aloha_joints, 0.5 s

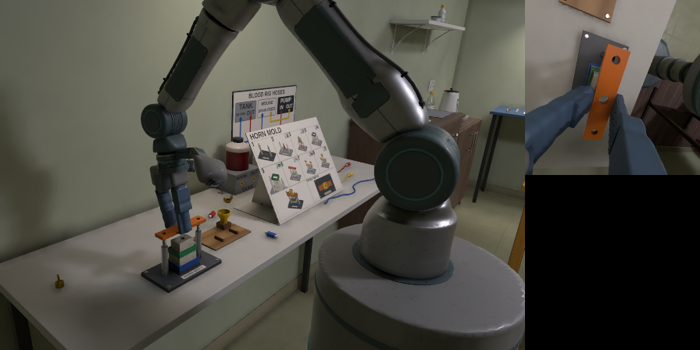R joints -25 38 107 3 47 -80, 460 210 122, -21 -5 -98, -95 -22 22, 27. Torso joints 251. Base. Camera -284 595 542, 73 -60 -33, -62 -78 5
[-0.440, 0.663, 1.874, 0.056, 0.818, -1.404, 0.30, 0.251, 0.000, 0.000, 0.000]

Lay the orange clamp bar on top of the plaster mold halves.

[-0.438, 0.680, 1.860, 0.061, 0.827, -1.412, 0.20, 0.251, 0.000, 0.000, -0.001]
